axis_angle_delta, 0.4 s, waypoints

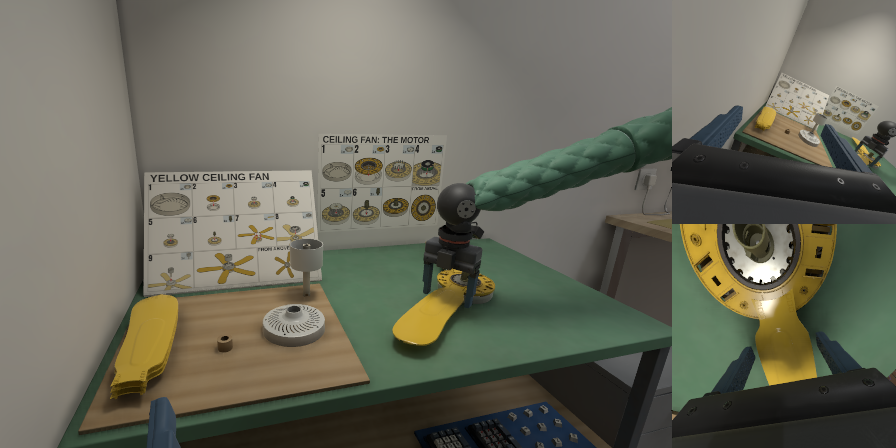R 606 -423 34, 0 0 -100, -100 -9 0, 86. L 508 285 213, 91 -41 8, -42 -89 20, 110. Base. Camera 277 292 416, 66 -69 -29, -72 -69 3

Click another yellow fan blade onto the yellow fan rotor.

right position: 0.1 -0.1 1.0; rotation: 0.41 0.90 0.15 0.1; gripper: 4.6
left position: 0.0 0.0 0.0; rotation: 0.26 0.18 0.95 0.7
base: 0.0 0.0 0.0
